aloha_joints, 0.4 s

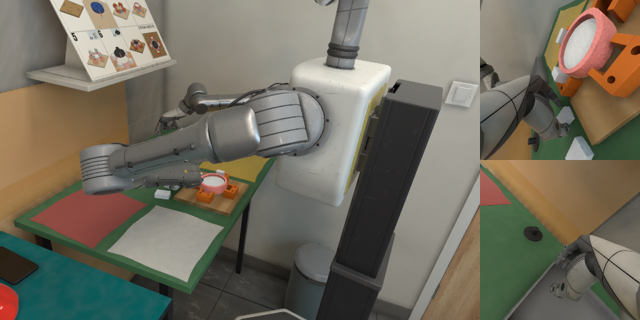R joints 46 48 -54 89 51 -51 25, 745 -248 88, 0 1 -100, 91 41 0, 40, tips 14 23 134, 26 79 135, 6 79 135, -11 43 72. L joints 60 29 -98 104 6 -45 35, 563 -75 27, 49 8 -87, -17 99 0, 24, tips 14 -23 134, 16 -79 135, 6 -46 80, -11 -43 71. Torso joints 761. Base. Camera -118 771 696, 40 -79 -46, -86 -50 10
[1.056, 0.511, -1.707, 1.814, 0.111, -0.791, 0.607, 0.23, 0.014, -0.023, 0.134, 0.016, -0.079, 0.135, 0.006, -0.046, 0.080, -0.011, -0.043, 0.071, 0.809, 0.838, -0.934, 1.552, 0.881, -0.890, 0.443, 0.39, 0.014, 0.023, 0.134, 0.026, 0.079, 0.135, 0.006, 0.079, 0.135, -0.011, 0.043, 0.072, 0.761, 0.000, 0.000, 0.000]

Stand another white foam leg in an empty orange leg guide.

[1.039, 0.502, -1.706, 1.790, 0.097, -0.778, 0.605, 0.23, 0.014, -0.023, 0.134, 0.016, -0.079, 0.135, 0.006, -0.047, 0.080, -0.011, -0.044, 0.070, 0.809, 0.838, -0.934, 1.551, 0.882, -0.890, 0.443, 0.39, 0.014, 0.023, 0.134, 0.026, 0.079, 0.135, 0.006, 0.079, 0.135, -0.011, 0.043, 0.072, 0.761, 0.000, 0.000, 0.000]
